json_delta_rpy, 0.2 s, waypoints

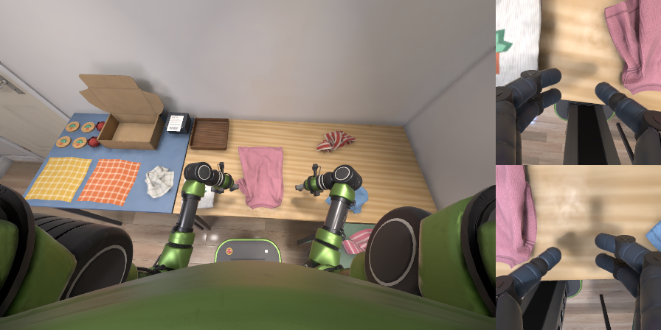R 383 -269 131, 17 1 -99, 0 -100 -1, 34, tips 0 -26 145, 12 25 146, -12 25 147. L 383 102 131, 8 0 -100, 0 -100 0, 34, tips 0 26 145, 12 -25 146, -12 -25 146. Base. Head 0 63. Camera 95 0 943, 45 0 -89, 0 -100 0

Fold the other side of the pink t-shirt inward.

{"right": {"position": {"x": 4.7, "y": 7.8, "z": -9.6}, "rotation": {"roll": 0.0, "pitch": 1.1, "yaw": 0.0}, "thumb": {"thumb_x": 0.0, "thumb_y": 0.2, "thumb_z": 0.0}, "index": {"index_x": 0.0, "index_y": -0.1, "index_z": 0.1}, "middle": {"middle_x": 0.0, "middle_y": -0.1, "middle_z": 0.1}}, "left": {"position": {"x": 9.8, "y": -6.1, "z": -9.5}, "rotation": {"roll": 0.0, "pitch": 0.6, "yaw": 2.5}, "thumb": {"thumb_x": 0.0, "thumb_y": 0.6, "thumb_z": 0.0}, "index": {"index_x": 0.0, "index_y": 0.1, "index_z": 0.1}, "middle": {"middle_x": 0.0, "middle_y": 0.0, "middle_z": -0.1}}, "base": {"forward": 0.1, "left": 0.0, "turn_left": 0.0}}
